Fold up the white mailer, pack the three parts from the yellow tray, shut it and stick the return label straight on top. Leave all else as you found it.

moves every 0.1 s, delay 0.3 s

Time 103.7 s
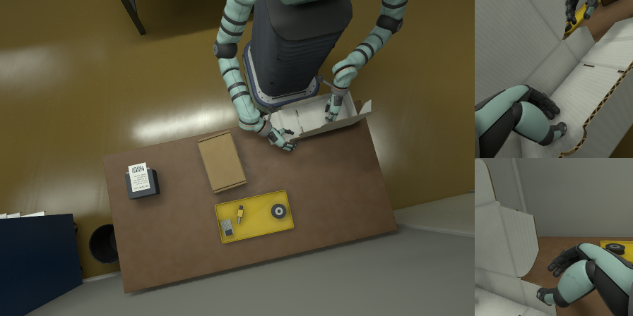C583 R556795309581556517528488405030t513518604i518561605m503561605e490775392 L596811338491599494491506599017t514470602i517440605m504441604e649776418

R502516510498500499500
R499506515496500500500
R498501521493500502500
R498500526491500503500
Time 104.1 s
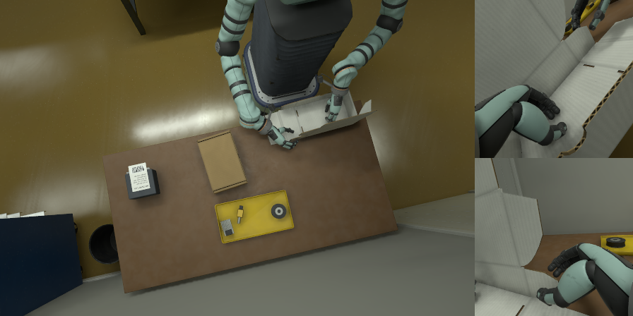C583 R557801311583554516526487404030t513518604i518561605m503561605e493777395 L596811339491599494491506599017t514470602i517440605m504441604e649776418

R504499527490500505500
R512499526490501507500i500497500
R516500521490502509500
R519499515490501509500i500496500
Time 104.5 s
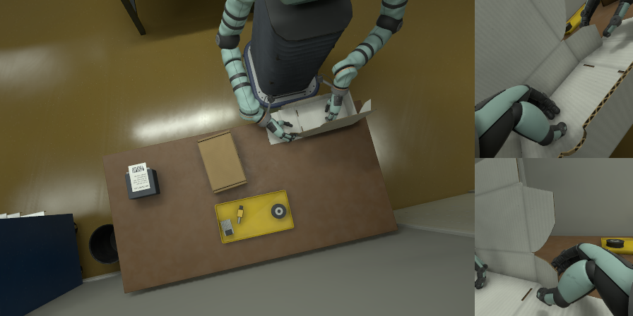C583 R556803320582557510526478406031t513518604i518563605m503561605e492779406 L595811339491599494491505599017t514471602i517440605m504441604e649776418

R520499511490500509500i500496500e507502511
R520499509490500509500e503501506
R519499505491499510500e505501501
R519498501492499510500e507501496
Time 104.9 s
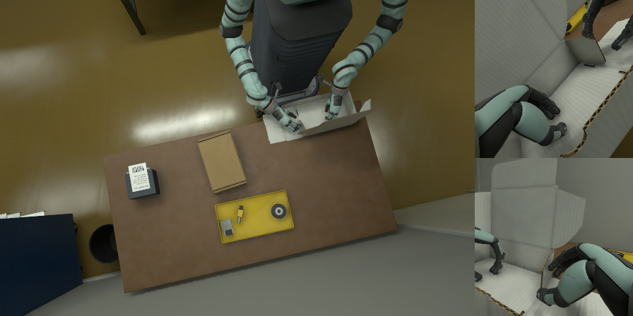C583 R562804328574568498528467410031t513518604i518561605m503561605e496781417 L595811339491599494491505599017t514471602i517441605m504441604e649776418

R518499498492498510500i500501500e507501492
R517499496493498510500e507501490
R516499494495498509500i500502500e506501486
R514499493496497508500i500502500m500501500e504500484
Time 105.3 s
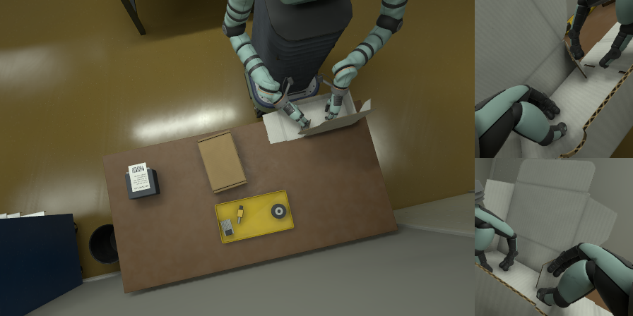C583 R571804330561578487535459416029t513518604i517558605m503561605e499782417 L595811339491599494491505599017t514471602i517441605m504441604e649776418

R511499494497498507500e502499486
R506499497498499505500e500499491
R496499503500500499500
R487499508502502494500m500502501
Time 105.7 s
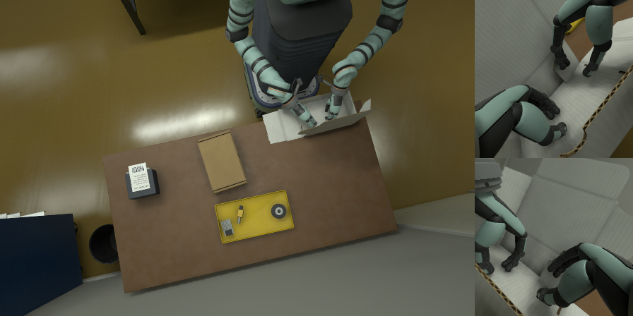C583 R577804328552584483543457420029t513518604i518560605m503560605e501782412 L595811339491599494491505599017t514471602i517441605m504441604e649776418

R481499510504504492500
R477499510504503491500
R476499506503502489500
R475500501503502488500t500497500i500503500m500503500
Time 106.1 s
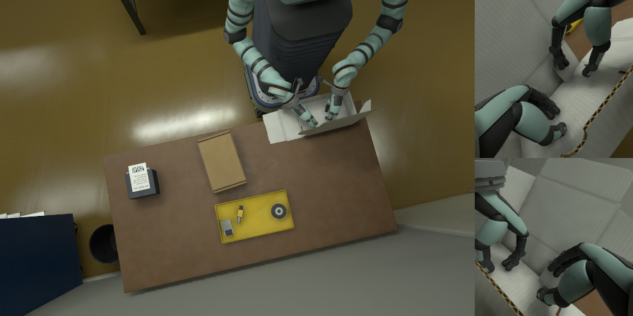C583 R575804329553583483541457419030t513518604i518561605m503561605e496781414 L595811339491599494492505599017t514471602i517441605m504441604e649776418

R474500498503501488500t500491500i500509500m500508499
R473497496503500489500t500489500i500511500m500510499
R472486494501499491500
R473474494500498493500m500504500
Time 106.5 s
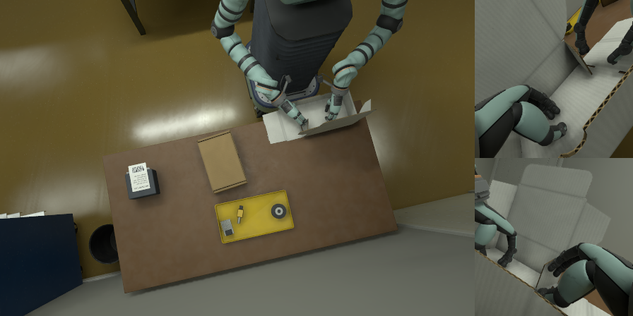C583 R564804331566574485531455416033t513517604i518562605m503563606e480775413 L595811339491599494491505599017t514471602i517441605m504441604e649776418

R477471497499498494500
R481476500499498495500
R485492510499497496500
R488509520498496496500
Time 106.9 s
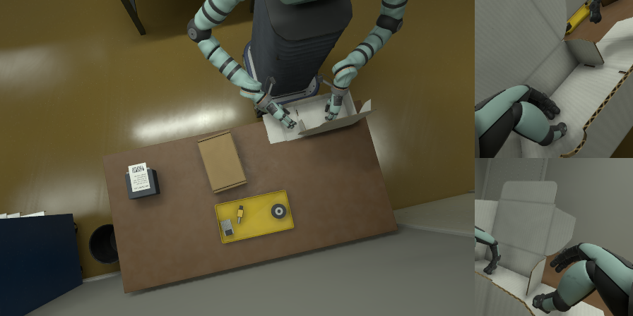C583 R552796329575565487526453416052t513507604i518572605m503572605e459758400 L595811339491599494491505599017t514471602i517441605m504441604e649776418

R490516525498496496500
R493516526498496497500
R505510516497497498500
R517502505497497499500
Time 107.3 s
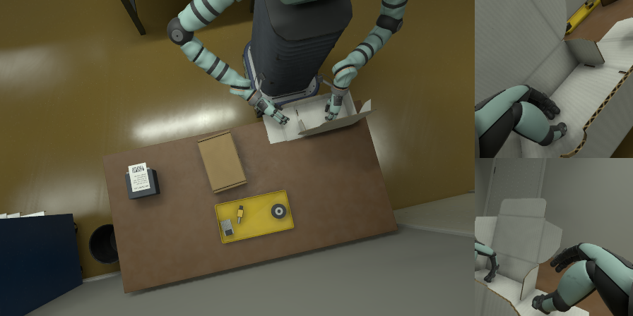C583 R546794333579560488526449418053t513507604i518572605m503572605e452745392 L595811339491599494491505599017t514471602i517441605m504441604e649776418

R521498497497496501500
R520497491497495501500
R517497484496493500500
R515496478496491501500
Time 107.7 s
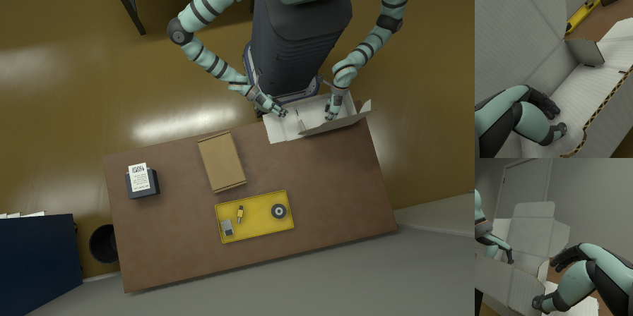C583 R547799341582557490528445421053t513507604i518572605m503572605e453747392 L595811339491599494491505599017t514471602i517441605m504441604e649776418

R518496479497490501500
R522496484497490501500
R525497492498490501500t499503500
R527498499501492501500
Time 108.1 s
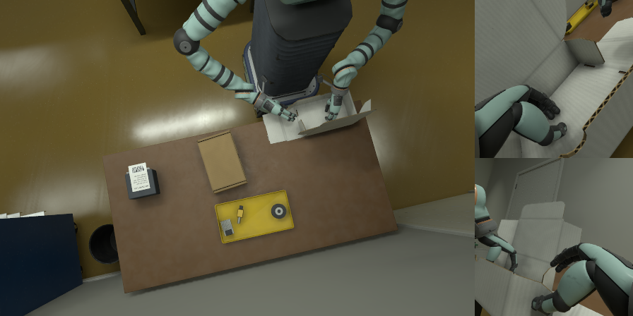C583 R555798334582557495537441428054t513505604i518572605m503572605e459747382 L595811339491599494491505599017t514471602i517441605m504441604e649776418

R528499504503493503500t499504500
R528499508504494504500t500504501
R525500513505497503500
R520501518505499503500
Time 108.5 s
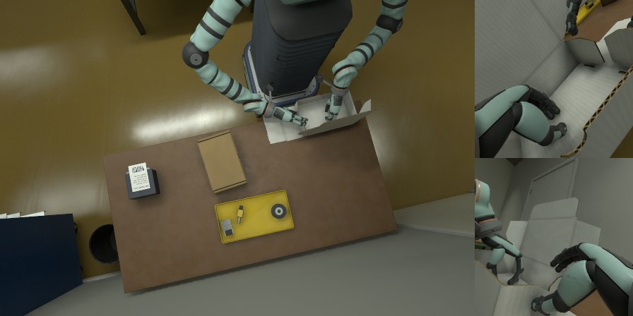C583 R567798331581558507548441435054t512505604i518572605m503572605e469745368 L595811339491599494491505599017t514471602i517441605m504441604e649776418

R515501520504499504500t502502500
R510501517504500503500t502501500
R503500505501501501500t502500500
R497497491498502499500t502499500
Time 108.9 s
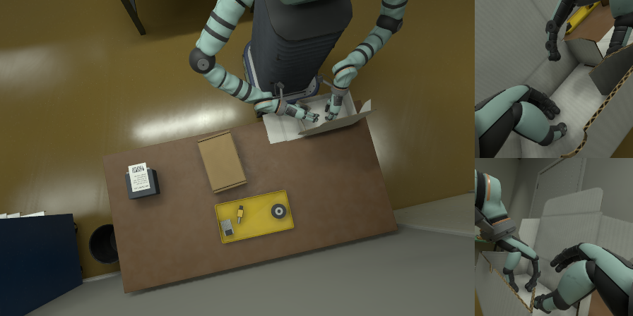C583 R576798336578561515554447434051t511508605i518572605m503572605e472748367 L595811339491599494491505599017t514471602i517441605m504441604e649776418

R491497482496502497500t502498500
R487496479496503496500t501497500
R482496481495504496500
R476497485495505495500t500502500i500497500m500497500
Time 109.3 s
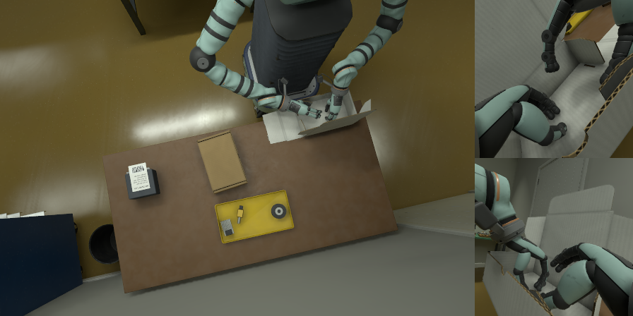C583 R577798338577562515554449433050t513509605i518572605m503572605e471750369 L595811339491599494491505599017t514471602i517441605m504441604e649776418

R471499489496506494500i500495500m500495500
R466501495497506494500t499504499i500495500
R461503507499506495500t499504500i500496500m500496500e480494517
R458505519500505496500m500499500
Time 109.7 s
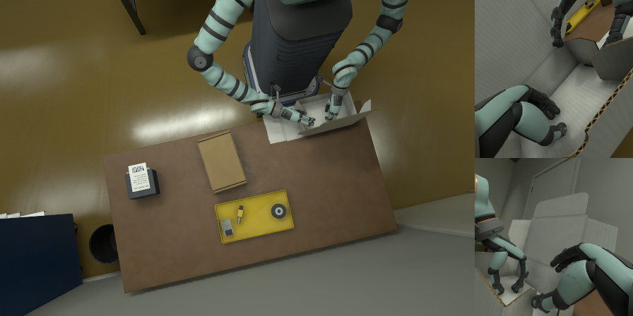C583 R569797330581558506547441434052t513507605i518572605m503572605e469747369 L595811339491599494491505599017t514471602i517441605m504441604e649776418

R463506523500504496500t501514498i500490499m500495499
R471506521501503497500t500503500i500498500m500499500
R484503513t501512498i500492499m500495499
Rt499494501i500504501m500501501
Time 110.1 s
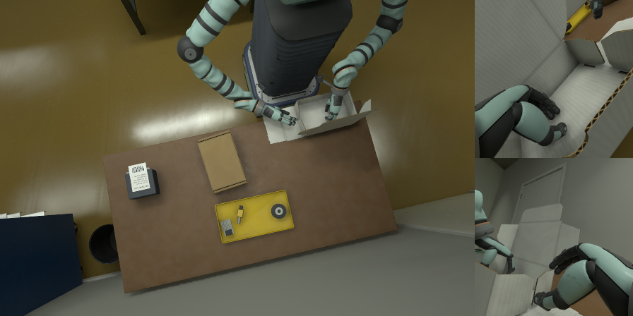C583 R552798332586551497536436432042t513512605i518566605m503567605e460745377 L595811339491599494491505599017t514471602i517441605m504441604e649776418

hold
hold
R485507514500502499500i500502500m500501500
R470514528500504498500
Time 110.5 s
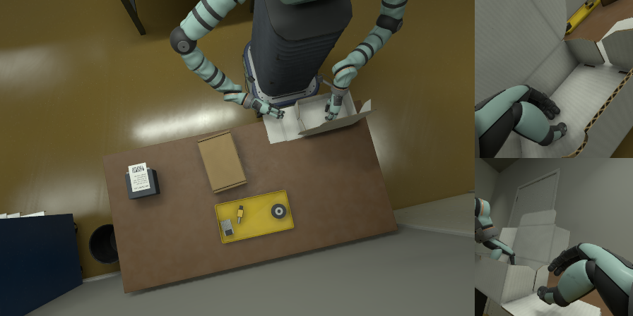C583 R544800338587549495532436430028t513521604i518560605m503563605e456744383 L595811339491599494491505599017t514471602i517441605m504441604e649776418

R469518529500504497500
R475520522500504497500
R482523513500504497500
R488525506499503496500
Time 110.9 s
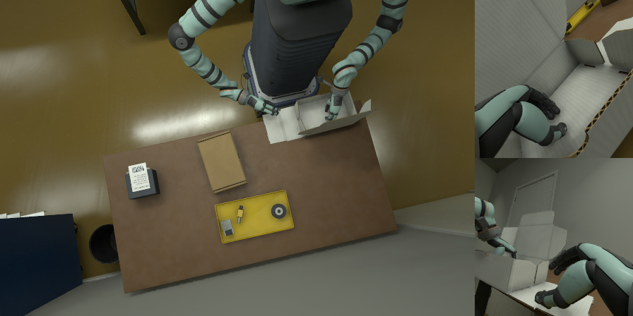C583 R537803344588548493529436429039t512513605i518565606m503565605e453744388 L595811339491599494491505600017t514471602i517441605m504441604e649776418

R493529501497502496500
R497531496495501496500
R501525488493500497500
R503516482492499498500
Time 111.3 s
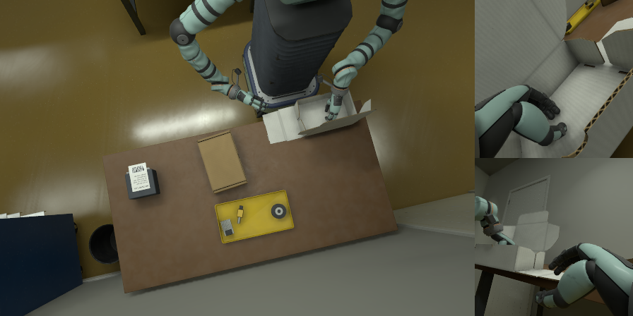C583 R528815350590542487521433429039t512513605i518565606m503565605e457754394 L595811339491599494491505599017t514471602i517441605m504441604e649776418

R505508480492499499500
R505500481492498500500
R504484488492497501500
R503470495492497502500
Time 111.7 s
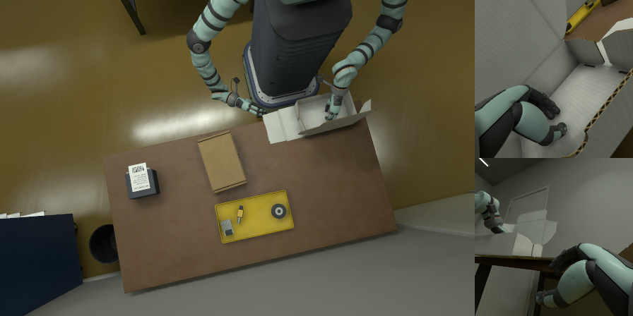C583 R528824345592535484518425436039t512513605i518565606m503565605e468763392 L595811339491599494491505599017t514471602i517441605m504441604e649776418

R502461498491496502500
R504458498491495502500e474472492
R511460498491493502500i500501500
R518463497490492503500
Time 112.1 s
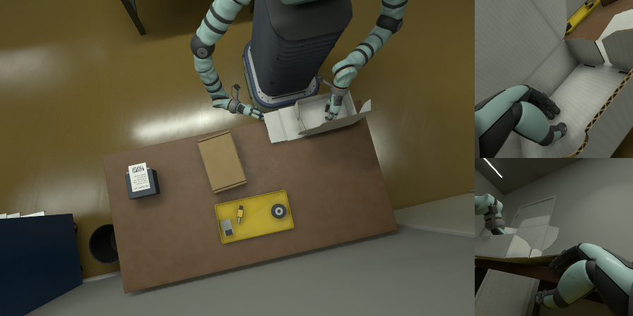C583 R529819340592534484521418446039t512513605i518565605m503565605e468761388 L595811339491599494491505599017t514471602i517441605m504441604e649776418

R523468497491492503500
R523474498493493502500i501502500
R515484500495496501500
Ri501503500
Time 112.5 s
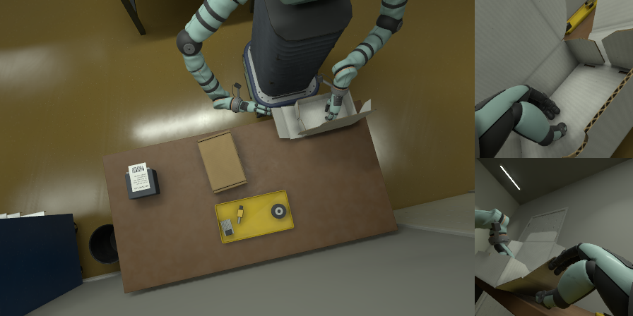C583 R534802339592536487529413461039t512513605i517564605m503565605e459750384 L595811339491599494491505599017t514471602i517441605m504441604e649776418

Ri500503500
hold
R504498500500499500500
R518493499496495502500
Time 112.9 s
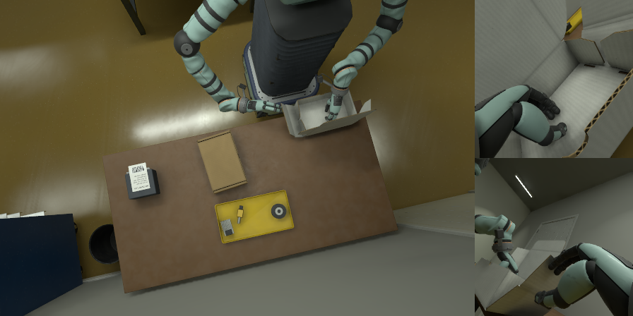C583 R540795338592537490533411470039t512513605i518565605m503565605e458747382 L595811339491599494491505599017t514471602i517441605m504441604e649776418

R532488498491491505500
R536487498489490506500
R533490497489490507500
R527493497491491508500
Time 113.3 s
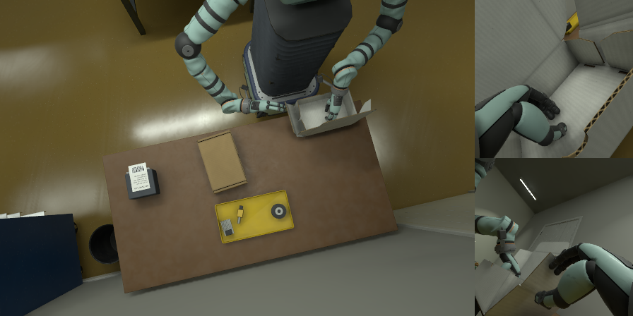C583 R545793338592539494536410476040t512513605i518566605m503565605e460747380 L595811339491599494491505599017t514471602i517441605m504441604e649776418

R522496497493491511500
R519499497494492514500
R517501498495494516500
R514503498496495517500i499500500
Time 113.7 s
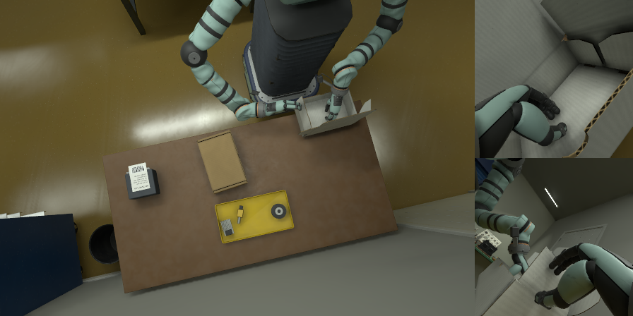C583 R558790337587549500549413495040t512513605i518566605m503565605e465745371 L595811339491599494491505599017t514471602i517441605m504441604e649776418

R512505498497495517500i500499500
R510506497497495517500
R509507498497495518500
R507508498498496517500
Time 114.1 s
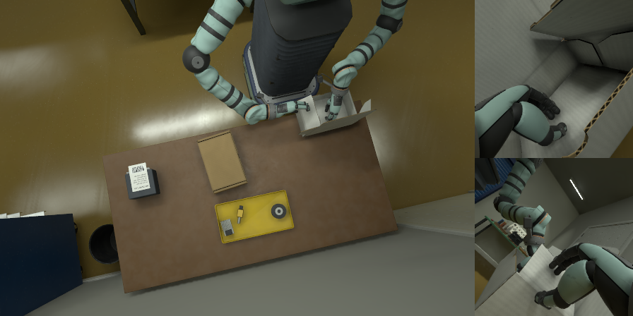C583 R564792336573568504568427507041t512513605i518567605m503565605e468738363 L595811339491599494491505599017t514471602i517441605m504441604e649776418

R506508499498497516500i499497500
R505510499499498515500
R504511500500499513500i500499500
R503511500500500512500
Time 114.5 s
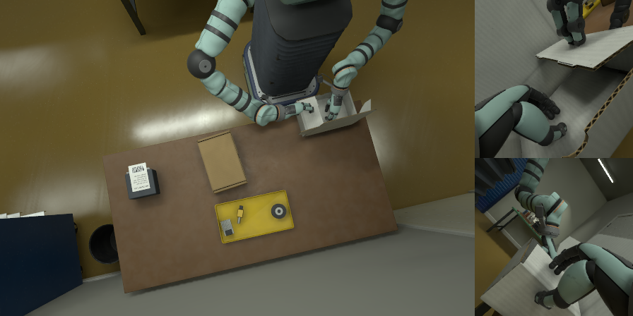C583 R567796335553584505583446514041t512513605i518566605m503566605e473729355 L595811339491599494491505599017t514471602i517441605m504441604e649776418

R503512500500500511500
R502512500499499512500i500501500
R500512499498499513500
R499511498498498514500m500498500
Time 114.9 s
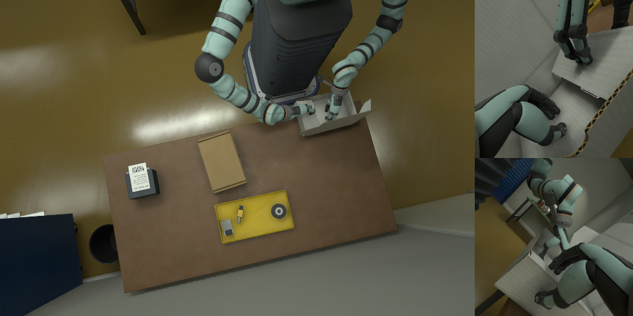C583 R568801335536593505592463516040t512513605i518565605m503566605e480722348 L595811339491599494491505599017t514471602i517441605m504441604e649776418

R499510497497498514500
R499509498497499514500
R499508499498499513500t500504499m500499500
R500506500498499510500t500506499m501500500
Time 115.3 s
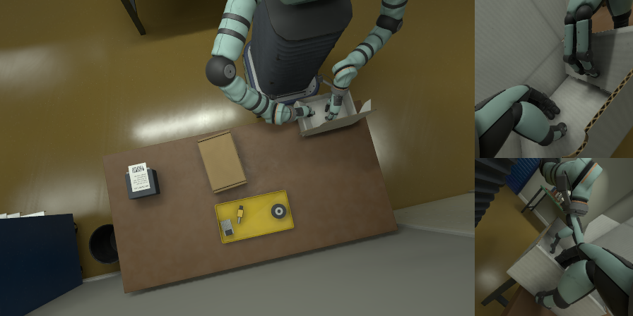C583 R567806334518598503597482519041t512513605i518566605m503566605e489716343 L595811339491599494491505599017t514471602i517441605m504441604e649776418

R501504500498500508500t500505500m500501500
R500502500499500505500t500504500
Rt500503500
R500499501t500504500
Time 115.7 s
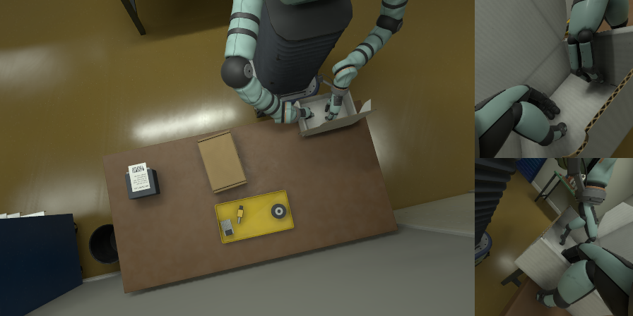C583 R566810334501600500598499520037t512517604i518566605m504566605e501709339 L595811339491599494492505599017t514471602i517441605m504441604e649776418

hold
R500499500t500503500
Rt500503500
R499498500t500503500
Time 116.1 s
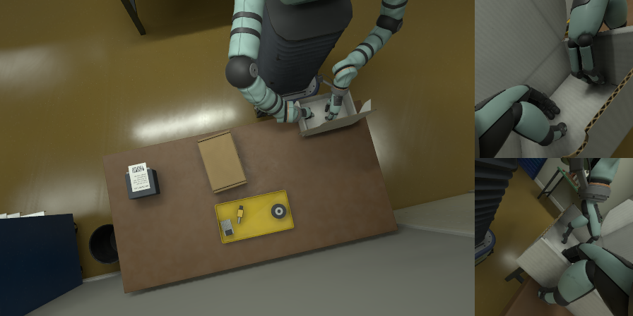C583 R566810334498600499598502520034t513521604i518566605m503567605e504707338 L595811339491599494491505599017t514471602i517441605m504441604e649776418

Rt500503500
Rt500503500i500499500
R499498500i500499500
R498498500t500502500
R498498500t500503500i500499500m500499500
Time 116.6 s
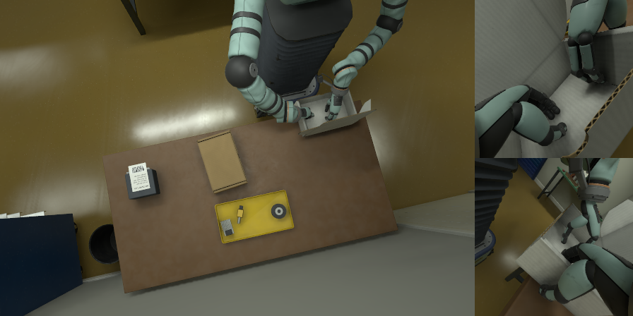C583 R566810334498600499598502520030t513525604i518567605m503568605e504707338 L595811339491599494492505599017t514471602i517441605m504441604e649776418

R498498499i500499500m500499500
R498498499t500503500i500499500
Rt500503500i500499500m500499500
Ri500499500m500499500
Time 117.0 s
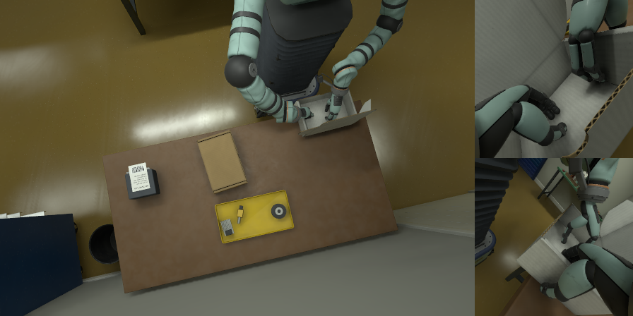C583 R565809334498600499598502520028t513528604i518568605m503569605e503706338 L595811339491599494492505600017t514471602i517441605m504441604e649776419

Rt500503500i500499500
Rt500503500i500499500
Ri500499500
R499498500t500505498i500495500m500496499
R499497500t502520490i499484497m500491497
R499497500t505532480i499474494m501485496
R500497500t505534477i499472492m501484496
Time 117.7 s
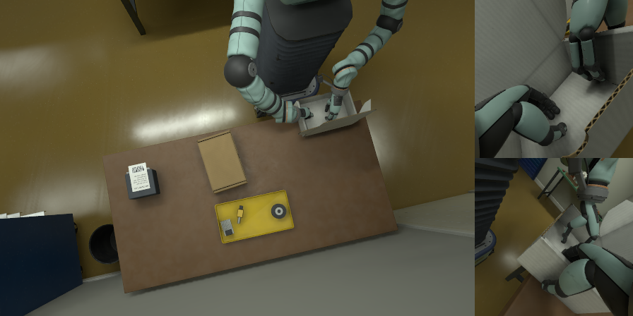C583 R565809333498600499598502520025t513532605i518569606m503570606e503706338 L595811339491599494491505599017t514471602i517441605m504441604e649776419

Rt505533478
Rt505533479m500489497
Rt505530480i500484494m500494499
Rt505531480i500483494
